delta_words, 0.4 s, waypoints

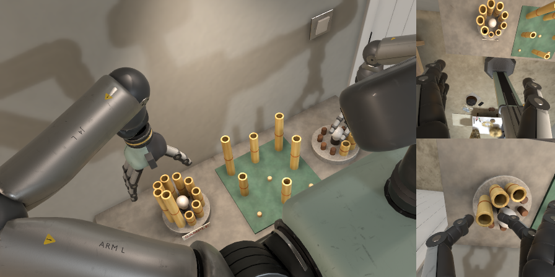R 391 996 798, -1 100 0, -80 -1 -60, 40, tips 0 -30 145, 23 100 132, 0 28 147, -23 101 130. L -222 659 423, 0 100 0, 90 0 45, 126, tips 0 76 145, 23 -74 147, 0 -74 147, -23 -74 147. Base. Camera 1953, -12 78 61, 99 15 0

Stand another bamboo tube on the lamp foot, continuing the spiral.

R left 21 up 53 near 9 ccw 2 open 8t500496500i500503498m500504500r500501499 L right 0 B500500500
